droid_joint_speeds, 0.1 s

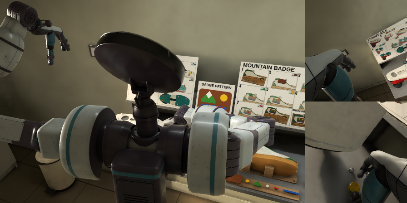R joints 70 22 -89 83 48 -43 26, 698 102 26, 0 0 -100, 70 71 0, 25, tips 24 27 133, 25 89 135, 9 55 93. L joints -3 90 57 114 93 -97 24, 454 522 681, 0 0 -100, -100 0 0, 119, tips 21 14 152, 30 -130 154, 6 -130 154. Torso joints 558. Base. Camera -634 -244 1216, 79 26 -56, 24 -96 -10

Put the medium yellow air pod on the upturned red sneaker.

[0.01, -0.01, -0.01, 0.01, -0.06, -0.03, 0.01, 0.79, 0.000, 0.000, 0.000, 0.000, 0.000, 0.000, 0.000, 0.000, 0.000, 0.00, 0.00, 0.00, -0.01, 0.00, 0.01, -0.01, 0.00, 0.000, 0.000, 0.000, 0.000, 0.000, 0.000, 0.000, 0.000, 0.000, 0.000, 0.000, 0.000, 0.00]
